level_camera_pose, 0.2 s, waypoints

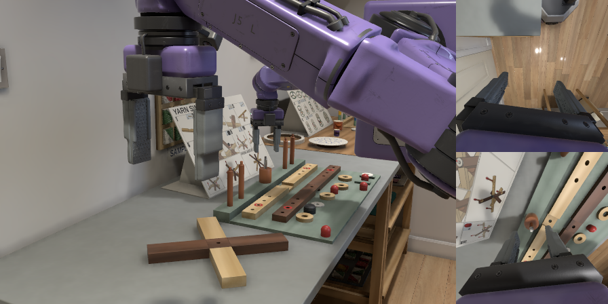R 121 349 1461, 0 100 0, 99 0 15, 54. L -62 136 515, 0 100 0, 78 0 -62, 94. Base. Camera 490, 0 24 97, 100 0 0
R530587615500600500599500515054 L484534379500600500578500438094 B500500500

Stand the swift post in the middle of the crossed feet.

R530588615500600501599500514054 L484534379500600500578500437094
